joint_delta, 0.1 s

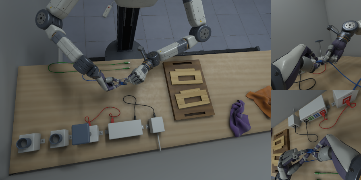R joints 35 49 -42 100 80 -59 79, 546 -143 114, -16 89 -42, 75 -17 -64, 0, tips 15 38 124, 16 54 126, 6 44 67, -10 41 61, -21 40 55. L joints 50 28 -88 97 -71 -30 151, 544 -105 125, 37 -80 -47, -62 16 -76, 3, tips 14 -34 124, 16 -59 126, 7 -45 63, -10 -43 56, -22 -42 50. Torso joints 707. Base. Camera 826 -188 907, -28 16 -95, 13 98 13

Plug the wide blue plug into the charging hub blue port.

R495503493523431519570500t501506498i501493498m500500500r500500500l500500500 L509569503549525507522512t501507500i499492499m500501504r500503505l500502505 B500500500
